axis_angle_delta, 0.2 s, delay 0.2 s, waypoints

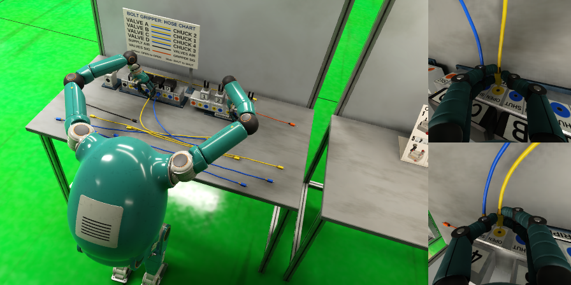R 598 -370 64, 3 -37 -93, -6 93 -37, 6, tips 0 -11 144, 12 11 146, -12 12 147. L 602 148 62, 2 -39 -92, 5 92 -39, 6, tips 0 10 144, 12 -12 146, -12 -14 146. Base. Camera -753 -521 1293, 67 14 -73, 28 -95 8

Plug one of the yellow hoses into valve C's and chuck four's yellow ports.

right position: 1.3 -0.1 0.0; rotation: -0.04 -0.50 0.86 0.2; gripper: 0.0; thumb: 0.0 1.9 -0.9; index: 0.0 -1.5 -0.7; middle: 0.0 -1.7 -0.7
left position: 1.2 0.0 0.1; rotation: 0.21 -0.94 0.26 0.2; gripper: 0.0; thumb: 0.0 -1.9 -1.0; index: 0.0 1.4 -0.7; middle: 0.0 1.7 -0.7
base: 0.0 0.0 0.0
